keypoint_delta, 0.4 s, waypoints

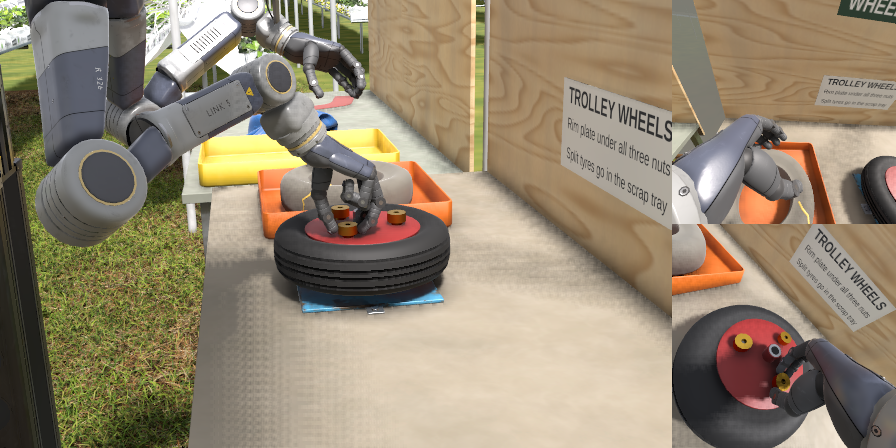R 2 349 1149, 0 100 0, 94 0 34, 23, tips 19 28 124, 24 66 124, 5 68 126, -10 43 56, -22 41 51. L -2 216 1574, 30 73 -61, -93 6 -37, 65, tips 15 -7 124, 21 -87 125, 4 -87 126, -13 -87 122, -28 -89 109. Base. Camera 457, -1 29 96, 100 3 0

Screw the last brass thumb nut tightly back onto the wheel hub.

R502499500512500463486500532t498493501i500506501m501505500r500498508l501498506 L500499499505501501496501498t500500500i500499500m500499500r500500500 B500500500
